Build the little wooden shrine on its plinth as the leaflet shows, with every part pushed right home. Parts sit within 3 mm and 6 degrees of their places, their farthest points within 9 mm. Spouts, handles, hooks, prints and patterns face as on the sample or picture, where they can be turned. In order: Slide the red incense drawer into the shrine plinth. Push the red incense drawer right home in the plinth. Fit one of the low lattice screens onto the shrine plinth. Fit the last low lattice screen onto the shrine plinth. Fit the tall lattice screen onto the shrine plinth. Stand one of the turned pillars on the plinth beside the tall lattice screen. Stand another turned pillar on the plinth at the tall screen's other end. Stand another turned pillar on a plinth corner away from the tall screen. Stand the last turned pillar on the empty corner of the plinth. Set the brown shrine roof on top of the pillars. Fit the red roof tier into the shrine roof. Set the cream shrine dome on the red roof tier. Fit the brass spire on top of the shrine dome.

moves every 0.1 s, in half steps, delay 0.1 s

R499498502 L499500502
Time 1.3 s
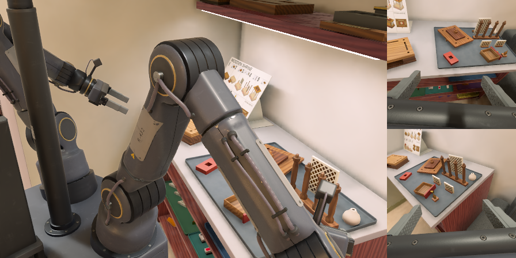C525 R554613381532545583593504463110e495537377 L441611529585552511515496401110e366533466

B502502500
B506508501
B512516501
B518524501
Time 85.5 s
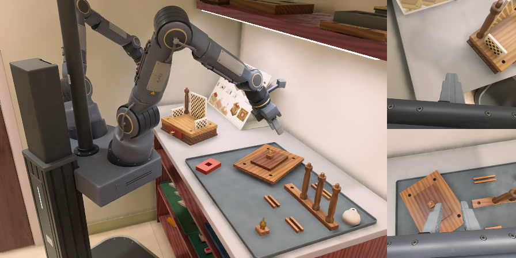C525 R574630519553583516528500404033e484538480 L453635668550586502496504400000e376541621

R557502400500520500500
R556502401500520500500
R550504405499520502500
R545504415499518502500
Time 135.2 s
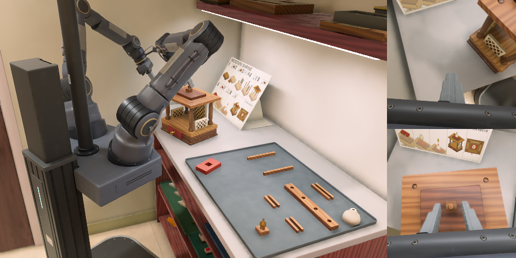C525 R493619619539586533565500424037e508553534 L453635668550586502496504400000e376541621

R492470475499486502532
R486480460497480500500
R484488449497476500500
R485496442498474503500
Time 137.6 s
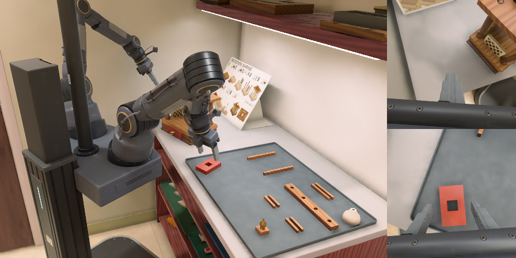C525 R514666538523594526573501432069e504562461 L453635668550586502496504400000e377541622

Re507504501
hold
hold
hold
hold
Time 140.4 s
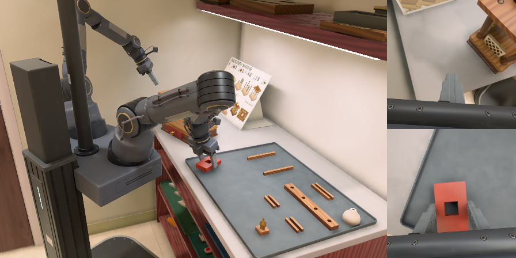C525 R514672538523594525574500432054e513573460 L453635668550586502496504400000e377541622

R500480500
R500492500
hold
hold
hold
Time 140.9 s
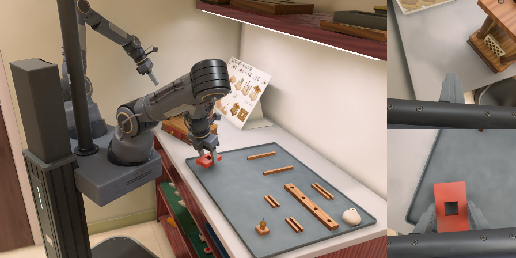C525 R514669538523594525574500432053e509566462 L453635668550586502496504400000e377541622

hold
R500486503501498498500e490490500
R504470511502492497500e478472503
R509456527505484497500e470458512
R515448542507474495500e472460513
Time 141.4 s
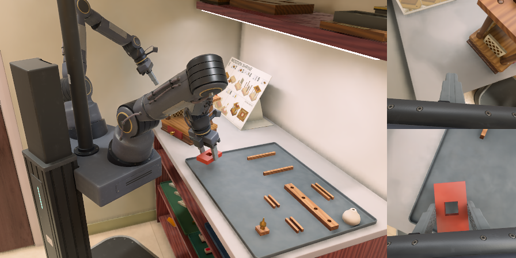C525 R515665540523593527576500435053e506563462 L453635668550586502496504400000e377541622

R519442553509468495500e478474508
R518440561509466495500e493494499
R519436566509464495500e511514496
R515436571508462496500e529532495
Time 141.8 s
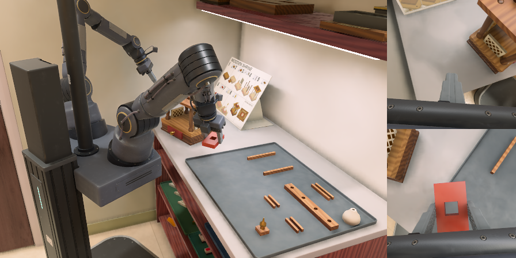C525 R519652552519591538590500456053e502557464 L453635668550586502496504400000e377541622

R508436573507462498500
R505432578507462498500
R499428581506460499500
R494432582503462500500
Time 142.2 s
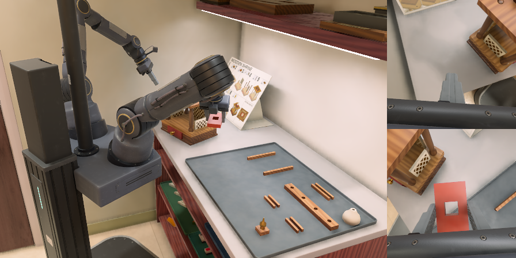C525 R521638569508588546598500482053e510565465 L453635668550586502496504400000e376541621

R487432587501462498500
R481434585498462499500
R473438586497462500500
R465446582496464499500
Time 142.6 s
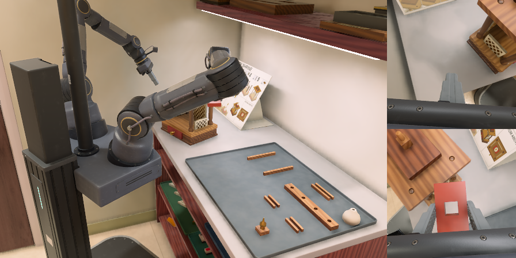C525 R518623587494588546599500512053e521570480 L453635668550586502496504400000e376541621

R455450582494464498500
R449456577492464497500
R444466573491464495500
R441476568491464495500
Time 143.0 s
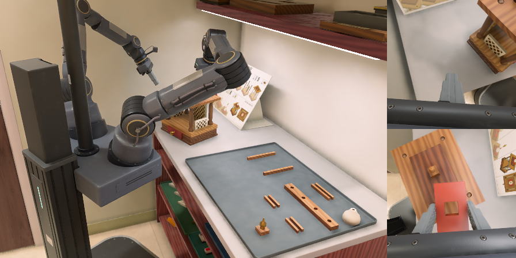C525 R509613605484591538592500539053e527571503 L453635668550586502496504400000e376541621

R441488558494466495500
R447498544495470496500
R457510532495476496500
R466520524497482498500
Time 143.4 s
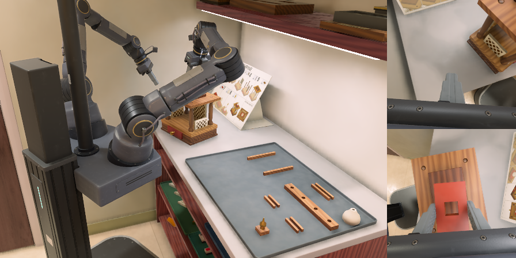C525 R497612617478593528580500560053e526572524 L453635668550586502496504400000e376541621

R480526512500490497500
R489524504501496498500
R496514499
hold
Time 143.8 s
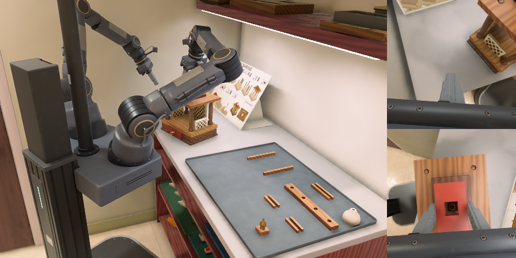C525 R493617620478594526576500565053e525574530 L453635668550586502496504400000e376541621

hold
hold
R500502497
R501508498
R501514498
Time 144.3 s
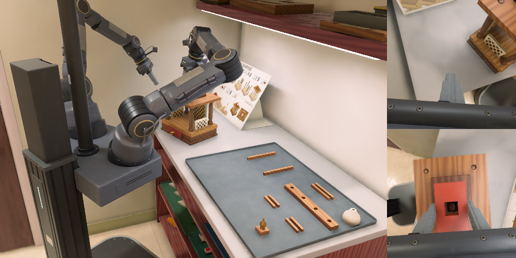C525 R493618620478594526576500565053e525574530 L453635668550586502496504400000e376541621

R500516497
R500516497
R500516497e508516503
R500518497
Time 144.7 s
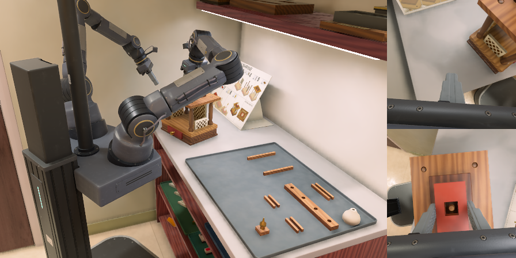C525 R493622620478594526576500565053e526576530 L453635668550586502496504400000e376541621

R500518497
R501520498
R501524498498500499500
R501526498
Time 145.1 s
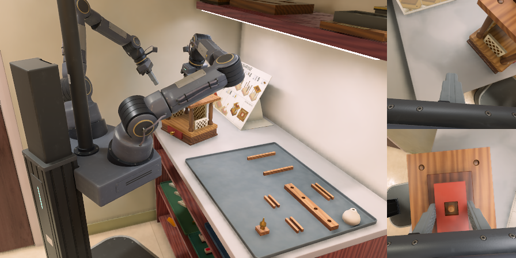C525 R493625620478594526576500565053e528578530 L453635668550586502496504400000e376541621

R500522497
R500522497
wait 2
R501510498
R500502497500500500515
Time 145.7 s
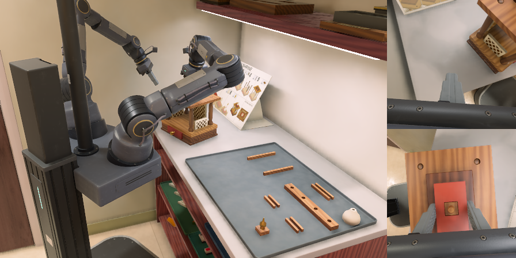C525 R493626620478594526576500565053e528579530 L453635668550586502496504400000e377541622

R498500499
hold
hold
hold
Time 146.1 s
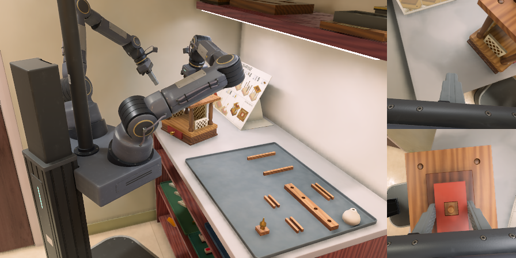C525 R494626620478594526576500565062e528579530 L453635668550586502496504400000e376541621

hold
R500494497
R500482497
R500472497
